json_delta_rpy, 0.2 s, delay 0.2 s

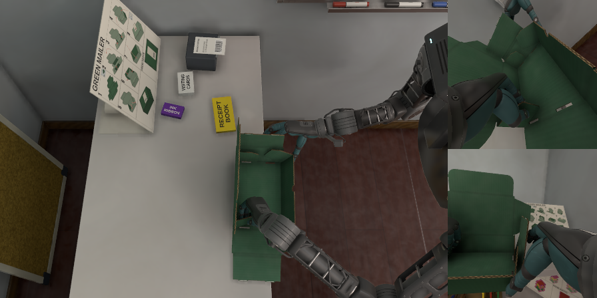R 484 -93 853, 57 39 -72, 81 -38 44, 96, tips 15 -13 123, 21 105 124, 4 106 125, -12 107 121. L 586 126 819, 38 3 -93, -16 99 -3, 0, tips 15 -33 122, 21 -44 123, 4 -43 123, -12 -43 119. Base. Camera 662 544 2147, 0 -44 -90, -100 0 0

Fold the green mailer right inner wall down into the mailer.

{"right": {"position": {"x": 7.2, "y": 7.2, "z": 4.3}, "rotation": {"roll": -3.4, "pitch": 0.3, "yaw": 3.2}}}
